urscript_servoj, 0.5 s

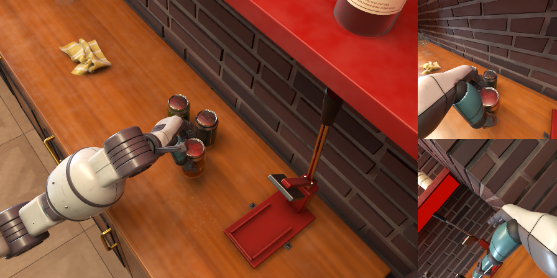R joints 44 31 9 143 34 -63 97, 655 -230 256, 62 78 -10, 79 -62 6, 119, tips 21 -14 152, 30 130 154, 6 130 155. L joints 78 15 -19 103 1 -105 77, 883 193 116, 40 -28 -87, -58 -82 0, 59, tips 21 -15 153, 30 -95 154, 6 -94 154. Torso joints 359. Camera 554 -223 954, 38 42 -82, 79 -61 6
servoj([0.7718, 0.5392, 0.1640, 2.4904, 0.5867, -1.0917, 1.6947]) # right
rq_move(0) # right
set_thumb([0.021, -0.014, 0.152]) # right
set_index([0.030, 0.130, 0.154]) # right
set_middle([0.006, 0.130, 0.155]) # right
servoj([1.3673, 0.2671, -0.3325, 1.7998, 0.0120, -1.8389, 1.3484]) # left
rq_move(129) # left
set_thumb([0.021, -0.015, 0.153]) # left
set_index([0.030, -0.095, 0.154]) # left
set_middle([0.006, -0.094, 0.154]) # left
set_torso([0.359])

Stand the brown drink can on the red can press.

servoj([0.7722, 0.5401, 0.1653, 2.4906, 0.5882, -1.0922, 1.6950]) # right
servoj([1.4759, 0.2189, -0.5183, 1.7201, 0.0705, -1.8370, 1.4678]) # left
rq_move(161) # left
set_thumb([0.021, -0.026, 0.152]) # left
set_index([0.030, -0.090, 0.153]) # left
set_middle([0.006, -0.090, 0.154]) # left
